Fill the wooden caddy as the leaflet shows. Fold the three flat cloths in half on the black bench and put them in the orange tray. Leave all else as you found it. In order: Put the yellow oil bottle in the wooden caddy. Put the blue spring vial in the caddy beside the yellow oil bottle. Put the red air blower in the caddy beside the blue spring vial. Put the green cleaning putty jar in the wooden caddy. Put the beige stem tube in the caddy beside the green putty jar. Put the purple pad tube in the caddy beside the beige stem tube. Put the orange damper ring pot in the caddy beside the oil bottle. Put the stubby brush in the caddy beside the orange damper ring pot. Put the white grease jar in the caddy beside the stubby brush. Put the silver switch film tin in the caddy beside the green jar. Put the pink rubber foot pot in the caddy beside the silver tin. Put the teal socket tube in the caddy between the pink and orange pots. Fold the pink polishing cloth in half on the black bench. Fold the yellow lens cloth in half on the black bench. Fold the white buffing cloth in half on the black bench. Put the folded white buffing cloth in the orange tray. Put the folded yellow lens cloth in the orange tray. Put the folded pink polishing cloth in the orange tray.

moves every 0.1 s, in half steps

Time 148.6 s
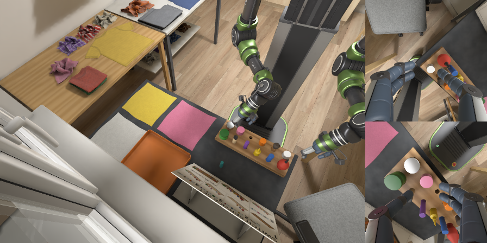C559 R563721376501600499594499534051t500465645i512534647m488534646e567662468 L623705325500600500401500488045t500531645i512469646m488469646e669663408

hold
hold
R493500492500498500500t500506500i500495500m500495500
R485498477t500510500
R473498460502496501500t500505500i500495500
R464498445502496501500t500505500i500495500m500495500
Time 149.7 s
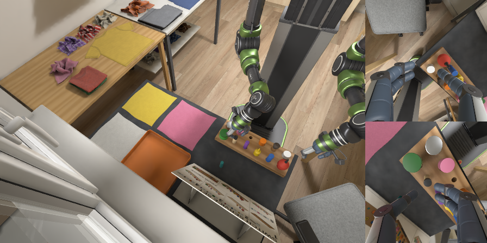C559 R552721359501600500592499538032t500476645i512524646m488525646e569663454 L623705325500600500401500488045t500531645i512469646m488469646e669663408

R453498428499494502500
R453500428500494503500
R451502430502494501500
R451502430500494500500
R450504431500494500500
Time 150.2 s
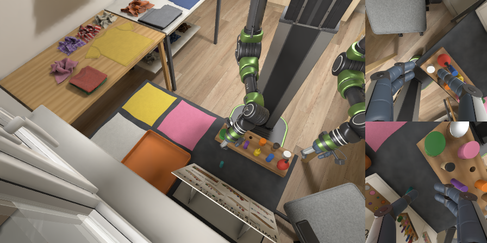C559 R543721345500600501591499542032t500475645i512524647m488525646e568662440 L623705325500600500401500488045t500531645i512469646m488469646e669663408

R450506431
R450508431499494502500
R455514438
R460524447499494502500
R473542463
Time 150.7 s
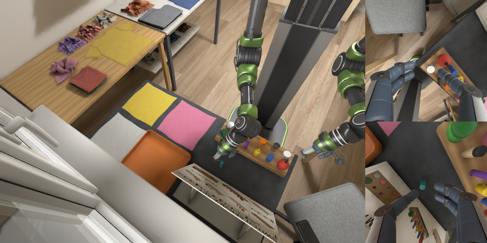C559 R535724333500600501589500545032t500475645i512524647m488525646e565659426 L623705325500600500401500488045t500531645i512469646m488469646e669663408

R482558478
R492566491
R497564497
R500552500
R500538503
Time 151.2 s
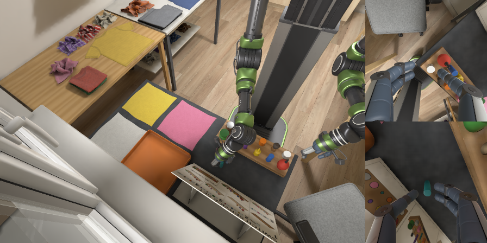C559 R533736331500600501589500546032t500475645i512524647m488525646e564657421 L623705325500600500401500488045t500531645i512469646m488469646e669663408

R500524503
R500514503
hold
R502504501
hold
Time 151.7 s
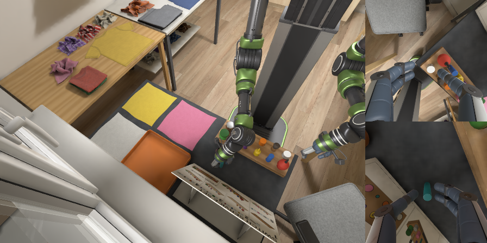C559 R533738331499600500589500546032t500475645i512524647m488525646e563657420 L623705325500600500401500488045t500531645i512469646m488469646e669663408

R500500500
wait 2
Rt500505500i500495500m500495500
R503498500
Ri500495500
Rt500505500i500495500m500495500
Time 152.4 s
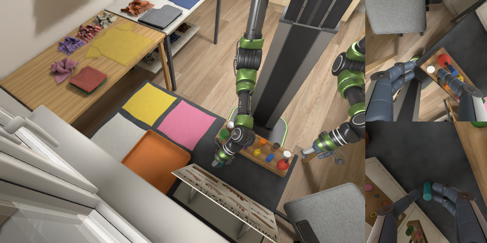C559 R533739330499600500589500546023t500480645i512520647m488520646e563657420 L623705325500600500401500488045t500531645i512469646m488469646e669663408

Rt500505500i500495500m500495500
Ri500495500
Rt500505500i500495500m500495500
R499498502t500505500i500495500m500495500
Ri500495500m500495500
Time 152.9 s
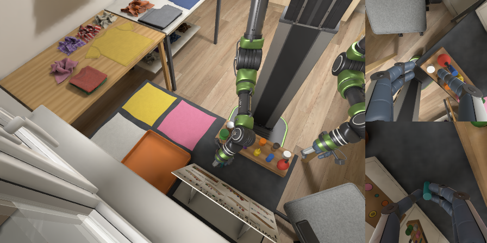C559 R533738330499600500589500546010t500486645i512514647m488514647e563657420 L623705325500600500401500488045t500531645i512469646m488469646e669663408

Rt500500501i500499500m500495500
Rt500499500m500495500
Rt500502499i500498499m500499500
Rt500507497i500495498m500498499
Rt500510496i500493498m500496498
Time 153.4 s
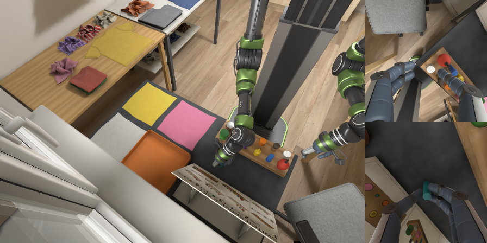C559 R533738330499600500589500546007t500487646i512512647m488511647e563657420 L623705325500600500401500488045t500531645i512469646m488469646e669663408

hold
Ri500493497m500495497
Rm500494497
Ri500492497
R500496503
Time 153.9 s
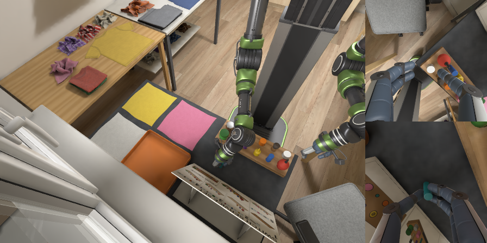C559 R533738330499600500589500546005t500489645i512512647m488510646e563657420 L623705325500600500401500488045t500531645i512469646m488469646e669663408

R500486503
R500470503
R500448503t500508497
R500430503m500494497
R499418502i500492497m500493497
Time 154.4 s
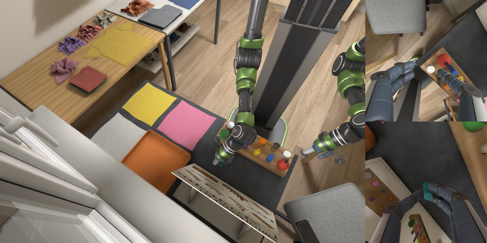C559 R533732330499600500589501546005t500489645i512512647m488510646e564657422 L623705325500600500401500488045t500531645i512469646m488469646e669663408

R500414503
R503414505
R508420509t500509496i500491496
R520432516501500498500
R530448527
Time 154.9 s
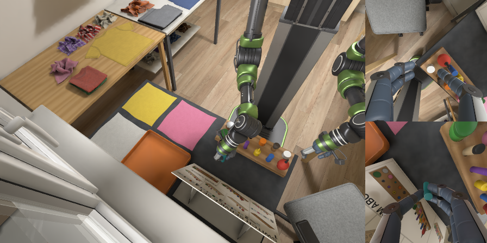C559 R534717331500600500589500546005t500489645i512511646m488510646e564659425 L623705325500600500401500488045t500531645i512469646m488469646e669663408

R544466538501498496500i500491497
R553480548
R563492556501498496500
R566496559501498496500
R567498560
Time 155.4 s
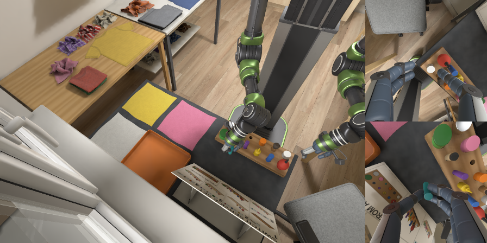C559 R544713340502600500588498547005t500489645i512512647m488510646e567661434 L623705325500600500401500488045t500531645i512469646m488469646e669663408

R567498560503498497500
R569498558503498497500
R567498560501498496500
R567500560501498496500
R569500561501498496500
